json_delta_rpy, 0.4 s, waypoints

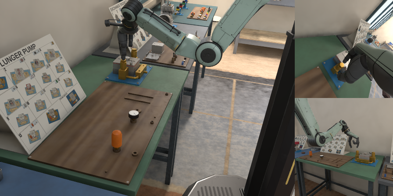R 600 -254 949, 1 -1 -100, 18 -98 1, 26, tips 19 25 148, 20 88 150, 8 52 89, -13 48 79. Base. Camera 496 1088 1458, -2 -88 -48, -100 -1 6

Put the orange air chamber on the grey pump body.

{"arm": {"position": {"x": -8.3, "y": 155.4, "z": 1.2}, "rotation": {"roll": 0.2, "pitch": 0.5, "yaw": 13.0}, "thumb": {"thumb_x": -0.3, "thumb_y": -0.5, "thumb_z": 0.0}, "index": {"index_x": -0.2, "index_y": 0.2, "index_z": 0.0}, "middle": {"middle_x": 0.0, "middle_y": 0.4, "middle_z": -0.4}, "ring": {"ring_x": 0.0, "ring_y": 0.2, "ring_z": -0.7}}, "base": {"forward": -0.1, "left": 0.0, "turn_left": 0.0}}
